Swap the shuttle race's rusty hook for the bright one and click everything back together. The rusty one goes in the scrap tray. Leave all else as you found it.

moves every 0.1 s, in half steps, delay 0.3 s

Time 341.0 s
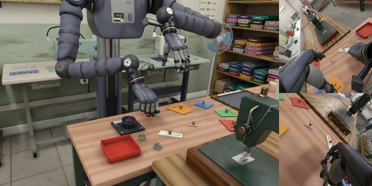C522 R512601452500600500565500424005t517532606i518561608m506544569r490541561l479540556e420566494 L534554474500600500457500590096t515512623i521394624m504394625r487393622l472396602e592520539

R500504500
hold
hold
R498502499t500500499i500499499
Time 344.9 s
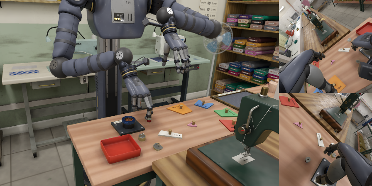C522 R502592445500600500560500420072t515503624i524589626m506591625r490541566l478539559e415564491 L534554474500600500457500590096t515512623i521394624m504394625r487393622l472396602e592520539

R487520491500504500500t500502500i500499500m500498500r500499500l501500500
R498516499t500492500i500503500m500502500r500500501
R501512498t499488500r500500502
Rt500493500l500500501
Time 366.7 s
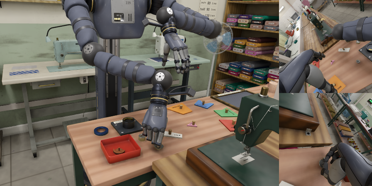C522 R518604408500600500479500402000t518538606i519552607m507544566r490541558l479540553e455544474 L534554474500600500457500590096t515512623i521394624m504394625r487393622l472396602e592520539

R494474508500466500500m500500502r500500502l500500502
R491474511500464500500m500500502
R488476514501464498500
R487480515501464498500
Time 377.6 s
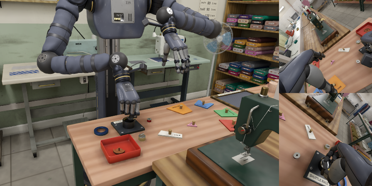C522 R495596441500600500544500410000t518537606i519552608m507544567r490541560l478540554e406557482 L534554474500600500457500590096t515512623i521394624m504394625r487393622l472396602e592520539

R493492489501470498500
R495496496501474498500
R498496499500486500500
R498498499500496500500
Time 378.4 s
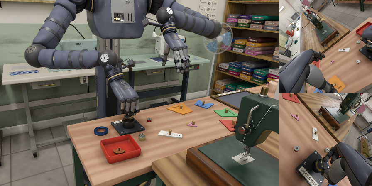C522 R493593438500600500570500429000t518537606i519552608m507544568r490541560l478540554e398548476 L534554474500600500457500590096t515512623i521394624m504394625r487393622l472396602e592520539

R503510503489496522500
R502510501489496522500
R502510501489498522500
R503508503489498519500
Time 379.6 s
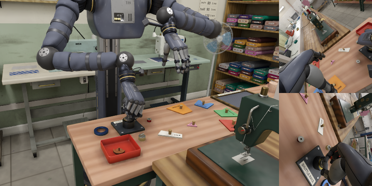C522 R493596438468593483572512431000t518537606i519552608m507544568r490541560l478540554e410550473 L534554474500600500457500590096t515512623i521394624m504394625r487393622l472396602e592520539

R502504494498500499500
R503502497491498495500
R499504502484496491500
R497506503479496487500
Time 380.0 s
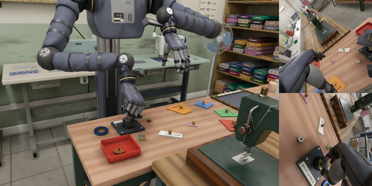C522 R493597437469593483572512431000t518537606i519552608m507544568r490541560l478540554e411550473 L534554474500600500457500590096t515512623i521394624m504394625r487393622l472396602e592520539

R499506504478498486500
R499504504479498487500t500504498
R498504506484498491500
R499504504491498495500
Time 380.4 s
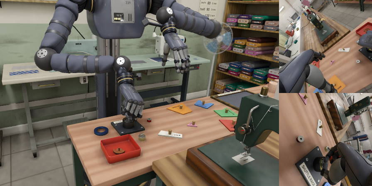C522 R493598437476593471573498432000t518536607i519551607m507544568r490541560l478540554e407551476 L534554474500600500457500590096t515512623i521394624m504394625r487393622l472396602e592520539

hold
R500502500
Ri501496498
Rt501502499i501497499
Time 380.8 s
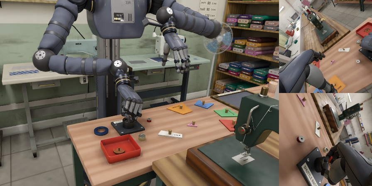C522 R493599437482590461574487434000t517537606i519552608m507544568r490541560l478540554e403553479 L534554474500600500457500590096t515512623i521394624m504394625r487393622l472396602e592520539

R500500500t500501500i500499500
R498498499t500499500i500501500
R498496499t500497500i499503500
Rt500496501i499504500
R500496500t501495500i499508500m500500502r500500502l500500502
Rt501498500m500499503r500500503l501499503
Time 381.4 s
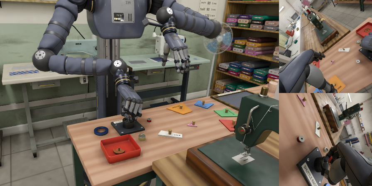C522 R493598437482590461574487434000t516537606i519552608m507544568r490541560l478540554e403553479 L534554474500600500457500590096t515512623i521394624m504394625r487393622l472396602e592520539

R502494501m499500505r499500503
R500492500l500499503
R500488500r500500502
R500486500m500500502r500500502e498490490
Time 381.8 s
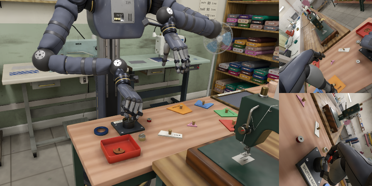C522 R493598437482590461574487434004t517533606i518560608m507543570r490541562l479540557e403553479 L534554474500600500457500590096t515512623i521394624m504394625r487393622l472396602e592520539

R498486499511496496500m500500501r500500502
R497486497523492491500
R497484497530488489500
R497484497530488489500
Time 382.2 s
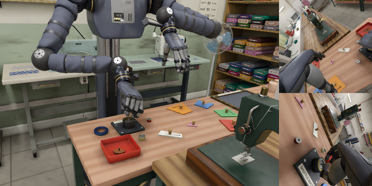C522 R493595437482591462574487434004t517533606i518561608m506543574r490541565l478539559e403552478 L534554474500600500457500590096t515512623i521394624m504394625r487393622l472396602e592520539

R497486497530488489500
R498488496530488489500
R500492497528490489500
R498494499521492491500
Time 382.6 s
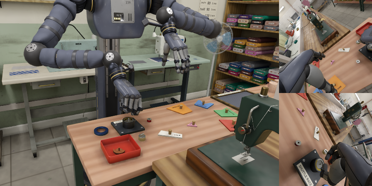C522 R493592438492598482579495439004t517533606i518561608m506543574r490541566l478539559e398546474 L534554474500600500457500590096t515512623i521394624m504394625r487393622l472396602e592520539

R499498502512496495500
R500500500
R500500500500500500500
hold
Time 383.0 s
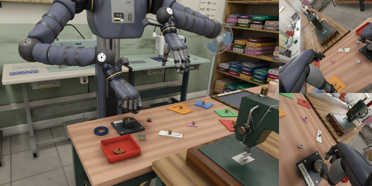C522 R493591438499600499583500444004t517533606i518561608m506543574r490541566l478539559e395542471 L534554474500600500457500590096t515512623i521394624m504394625r487393622l472396602e592520539

hold
Rt501497505i499504506
Rt501485514i497518515
Rt501468518i497534516
Rt499465512i499534509
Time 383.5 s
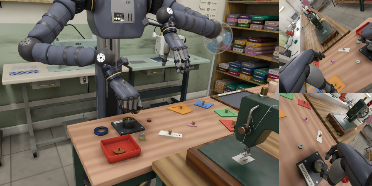C522 R493591438500600500583500444004t517533606i518561608m506543574r490541566l478539559e395541471 L534554474500600500457500590096t515512623i521394624m504394625r487393622l472396602e592520539

Rt498472503i500524500
Rt497485498
Rt498493498
hold
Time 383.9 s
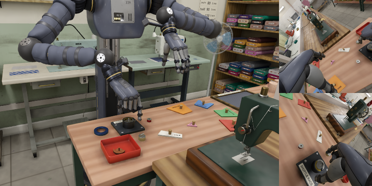C522 R493591438500600500583500444058t518498625i515599625m506543574r490541566l478539559e395541471 L534554474500600500457500590096t515512623i521394624m504394625r487393622l472396602e592520539

R502500501t499505501i500496501
R509500505500498500500t500512501i500489501
R517500511500494500500t500512501i500487501
R521498515500492500500t500512500i500487500
R524498518500490500500t500511500i500487500
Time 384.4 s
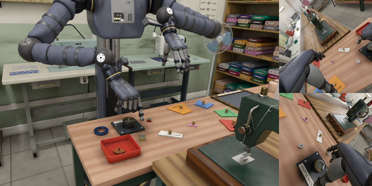C522 R493591438500600500583500444069t515489624i515604624m506543574r490541566l478539559e395541471 L534554474500600500457500590096t515512623i521394624m504394625r487393622l472396602e592520539

R526500519500488500500t500512500i500487500
R526500519500486500500t500512500i500487500
R526500519500486500500t500511500i500488500
R526502519500488500500t500509500i500494500
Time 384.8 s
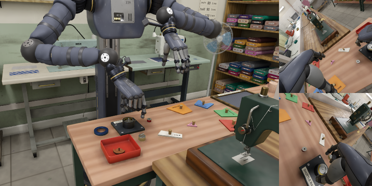C522 R497591441500600500586500449044t515505625i515586625m506543574r490541566l478539559e398542471 L534554474500600500457500590096t515512623i521394624m504394625r487393622l472396602e592520539

R526502519500488500500t500509500i500495500
R527500518500488500500t500501499i500496499
R527502518500488500500t501512497i502483496m500500498r500500498l501501499
R526506519500488500500t500503500i500498500m500501500r500499500l501500500
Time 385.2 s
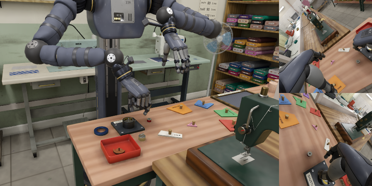C522 R503591445500600500591500458023t515519625i515572625m506543574r490541566l478539559e402543470 L534554474500600500457500590096t515512623i521394624m504394625r487393622l472396602e592520539

R526506519500488500500t501513497i501491498m500500499r500500499l501500499
R524506518500488500500t499497501i498507502m500500502r500500501l500500501
R520508514500490500500i499505501m500500501r500500501
R514508512501494498500t499493502
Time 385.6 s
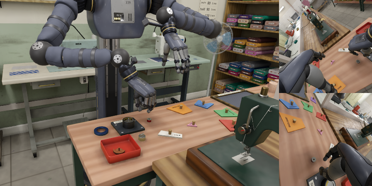C522 R509592449499600500594501466009t516528623i516561623m506543573r490540565l479539559e407544469 L534554474500600500457500590096t515512623i521394624m504394625r487393622l472396602e592520539

R508506506
hold
hold
hold
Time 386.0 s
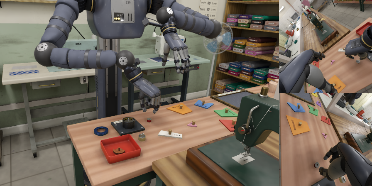C522 R513593452500600500596500473014t515526624i515567625m506544574r490540566l479539560e411545469 L534554474500600500457500590096t515512623i521394624m504394625r487393622l472396602e592520539

R499508502
R499518502
R500526503
R500526503
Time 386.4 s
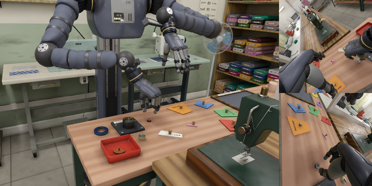C522 R514594453500600500596500473016t515525625i515568625m506544574r490540566l479539560e411545469 L534554474500600500457500590096t515512623i521394624m504394625r487393622l472396602e592520539

R500526503
R499524502
R499518502
R500512500
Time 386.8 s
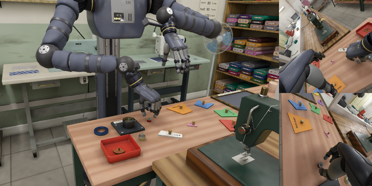C522 R514599453500600500596500473016t515525625i515568625m506544574r490540566l479539560e411547470 L534554474500600500457500590096t515512623i521394624m504394625r487393622l472396602e592520539

hold
hold
hold
Rt500506500i500497500
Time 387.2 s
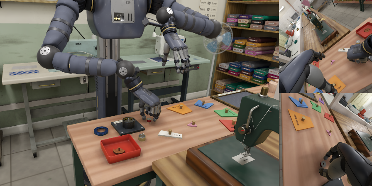C522 R514603453500600500596500473016t515525625i515568625m506544574r490540566l479539560e412548472 L534554474500600500457500590096t515512623i521394624m504394625r487393622l472396602e592520539

hold
Rt500506500i500497500
Rt500505500i500496500
Rt500505500
Rt500505500i500496500
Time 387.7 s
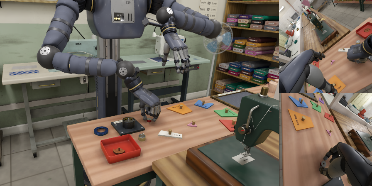C522 R514603453500600500596500473010t515530625i516566625m506544574r490540566l479539560e412548472 L534554474500600500457500590096t515512623i521394624m504394625r487393622l472396602e592520539

Rt500503499i500498499
Rt500503499i500496499m500500497r500500498l500500498
R500496500t500506498i500494498r500500497
R500488500m500500497r500500497l501500497
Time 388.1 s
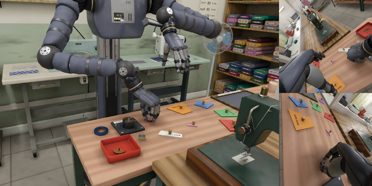C522 R514603453500600500596500473005t515533625i515564626m506544574r490540566l479539560e412548472 L534554474500600500457500590096t515512623i521394624m504394625r487393622l472396602e592520539

R498470499500502500500i501495499m500500497r500500497e495488488
R495452496500506500500e492484485
R487444491500510500500m500500498r500501498l500501498e486482488
R476446482500512500500
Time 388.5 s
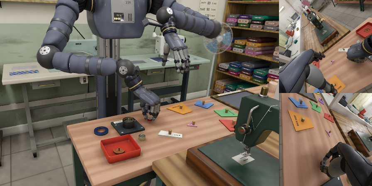C522 R513601453500600500596500473005t515534625i515563625m506544571r490540563l479539557e411548471 L534554474500600500457500590096t515512623i521394624m504394625r487393622l472396602e592520539

R461458472500512500500
R447476463500512500500
R438488455500514500500
R437496454500514500500
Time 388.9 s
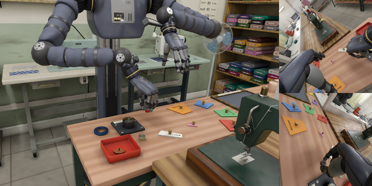C522 R510591451500600500594500467005t515534624i516563625m506544569r490541561l479540555e408544469 L534554474500600500457500590096t515512623i521394624m504394625r487393622l472396602e592520539

R449498462500512500500
R465500476500508500500
R482502487500506500500
hold
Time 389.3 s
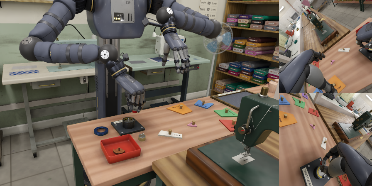C522 R496587441500600500590500456005t515534624i516563625m506544569r490541561l479540555e397540469 L534554474500600500457500590096t515512623i521394624m504394625r487393622l472396602e592520539

hold
R500498500
hold
R500502500
R499506502
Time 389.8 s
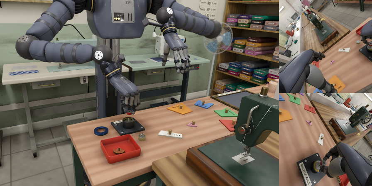C522 R493587438500600500588500453005t515534624i516563625m506544569r490541561l479540555e393539470 L534554474500600500457500590096t515512623i521394624m504394625r487393622l472396602e592520539

R499510502
R497512500
R497512500
R497510500
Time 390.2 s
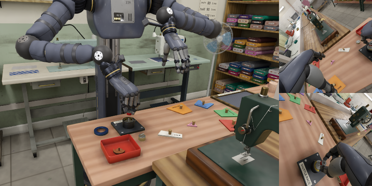C522 R493588438500600500588500453005t515534624i516563625m506544569r490541561l479540555e393539470 L534554474500600500457500590096t515512623i521394624m504394625r487393622l472396602e592520539

R499510502
R499508502
R500506500
R500506500
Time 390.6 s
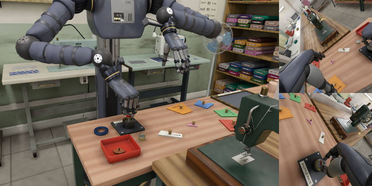C522 R492590438500600500588500453005t515534624i516563625m506544569r490541561l479540555e393540470 L534554474500600500457500590096t515512623i521394624m504394625r487393622l472396602e592520539

R502508501
R500510500
R500510500t501505499
R500508500
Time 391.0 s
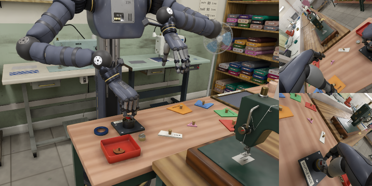C522 R492592438500600500588500453005t515534624i516563625m506544569r490541561l479540555e393540471 L534554474500600500457500590096t515512623i521394624m504394625r487393622l472396602e592520539

R500504500
R500502500
hold
hold
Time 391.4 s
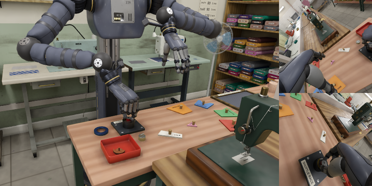C522 R492594438500600500588500453005t515534625i516563625m506544569r490541561l479540555e393541471 L534554474500600500457500590096t515512623i521394624m504394625r487393622l472396602e592520539

R500502500t500503499i500497499
Rt500499500i500499500
Rt500498500i500502500
R500498500t500497500i500503500
R499496502t500496500i500504500
R500494500t500489500i500508500m500500501r500500501l500500501
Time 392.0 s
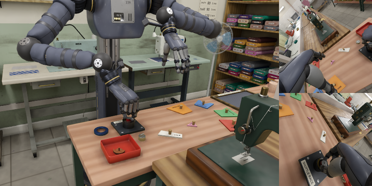C522 R492594438500600500588500453005t515533625i515563625m506544569r490541561l479540555e394541471 L534554474500600500457500590096t515512623i521394624m504394625r487393622l472396602e592520539

R500490500t500483500i500515500m500500502r500500502l500499502
R497482500t500480500i499519500l501498503
R485474495500506500500i499512500m500500504r500500502l501499503
R471470488500510500500i500505500r500500502l500500502
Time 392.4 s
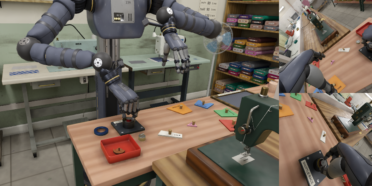C522 R492594438500600500588500453013t515528625i516568625m506544569r490541561l478540555e393541471 L534554474500600500457500590096t515512623i521394624m504394625r487393622l472396602e592520539

R452478483500512500500m500500503r500500502
R440492478500514500500r500500502l500500501
R437508478500516500500
R440520478500516500500
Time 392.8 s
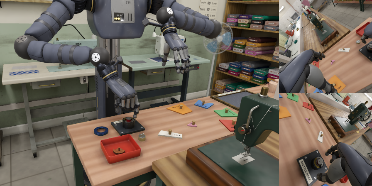C522 R489589437500600500587500450041t515509625i515585626m506544573r490541564l479539558e390539471 L534554474500600500457500590096t515512623i521394624m504394625r487393622l472396602e592520539

R447532482502516501500e469490515
R455536482500516500500e477492512
R468530488499512502500e485500511
R481520494499510502500
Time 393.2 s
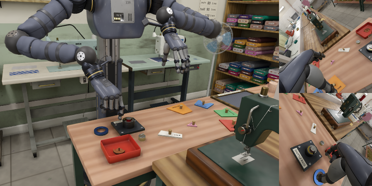C522 R475590433500600500580500440042t515508625i515585626m506544574r490541565l479539559e381535475 L534554474500600500457500590096t515512623i521394624m504394625r487393622l472396602e592520539

R491510498500506500500
R498502499
hold
hold
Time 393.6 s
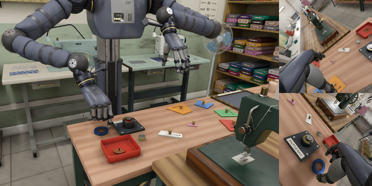C522 R468596430500600500574500433042t515508625i515585626m506544574r490541565l479539559e377535477 L534554474500600500457500590096t515512623i521394624m504394625r487393622l472396602e592520539

R500508500
R500516503
R500520503
R500520503
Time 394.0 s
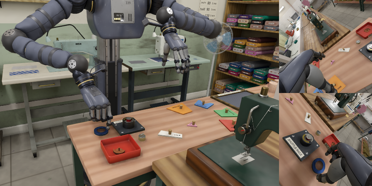C522 R468596430500600500573500432042t515508625i515585626m506544574r490541565l479539559e377535477 L534554474500600500457500590096t515512623i521394624m504394625r487393622l472396602e592520539

R500518503
R499518502
R500514500
R500508500
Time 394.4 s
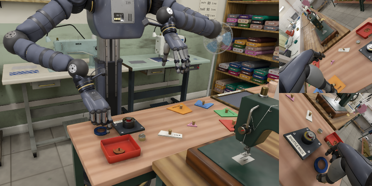C522 R468601430500600500573500432042t515508625i515585626m506544574r490541565l479539559e378536478 L534554474500600500457500590096t515512623i521394624m504394625r487393622l472396602e592520539

R500504500
hold
hold
Rt500503500i500497500
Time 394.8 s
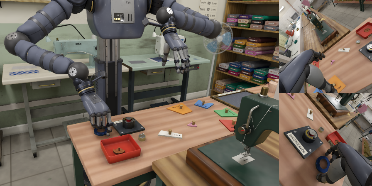C522 R468603430500600500573500432042t515508625i515585626m506544574r490541565l479539559e378537479 L534554474500600500457500590096t515512623i521394624m504394625r487393622l472396602e592520539

Rt500504500i500496500
Ri500496500
Rt500503500i500496500
Rt500503500i500495500
Rt500503500
Rt500503500i500495500
Rt500504500i500495500
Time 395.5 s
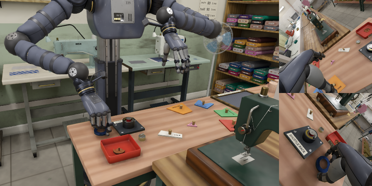C522 R468603430500600500573500432037t515511625i515582626m506544574r490541565l479539559e378538479 L534554474500600500457500590096t515512623i521394624m504394625r487393622l472396602e592520539

Rt500499500i500499500
Rt501503499i501496499
R500500500t501507499i501493499m500500497r500500497l500501498
R500492500l501500497
R502480501t500508499i500493499m500500497r500500497l501500497
R504462501i500493499m500500497r500500497l501500498
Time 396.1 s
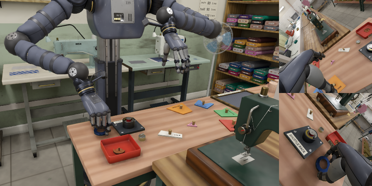C522 R468603430500600500573500432032t515514624i515578625m506544574r490541565l479539559e378537479 L534554474500600500457500590096t515512623i521394624m504394625r487393622l472396602e592520539

R512448505t500506500i500494500m500500497l500500498
R526446509t500506500i500494500m500500497r500500497l500500498
R539456512t500499501i500501501m500500505r500500505l500500504
R529476509t499502501i499498501
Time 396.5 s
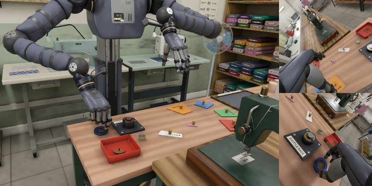C522 R468597430500600500573500432020t515522623i515570624m506544570r490541561l479539556e377536478 L534554474500600500457500590096t515512623i521394624m504394625r487393622l472396602e592520539

R510494503t500502501
Rt500505500i500495500m500500502
Rt500506500i501494500
Rt500505500i501494500
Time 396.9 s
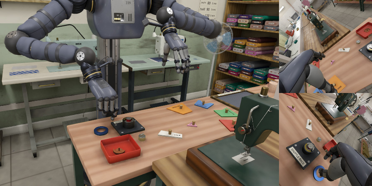C522 R474590432500600500573500432016t515525624i515568626m506544573r490540565l479539559e380536476 L534554474500600500457500590096t515512623i521394624m504394625r487393622l472396602e592520539

Rt500505500i501494500
Rt500505500i500494500
Rt500505500i500494500
Rt500505500i501494500
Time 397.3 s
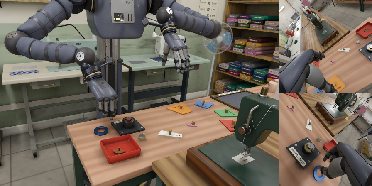C522 R474590432500600500573500432006t515531625i516561626m506543574r490541566l479539559e380536476 L534554474500600500457500590096t515512623i521394624m504394625r487393622l472396602e592520539

Ri501495500
R500502500t500491500i499511500
R497508500t499482500i498521499
R493514499t500475499i499527499
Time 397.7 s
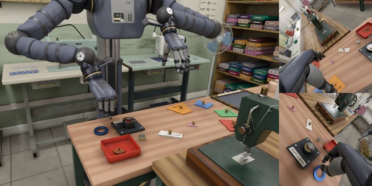C522 R474590432500600500573500432000t515537625i517554626m506544574r490541566l479539559e380536476 L534554474500600500457500590096t515512623i521394624m504394625r487393622l472396602e592520539

R487516497t500480499i500521499
R485516495498500499500t500488500i500512500
R484516497t500495500
R483516496
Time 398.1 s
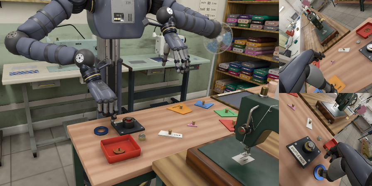C522 R473592432500600500573500432028t515517624i515577626m506544574r490541566l479539559e380536476 L534554474500600500457500590096t515512623i521394624m504394625r487393622l472396602e592520539

R483518496
R487518497
R490518497
R494518498
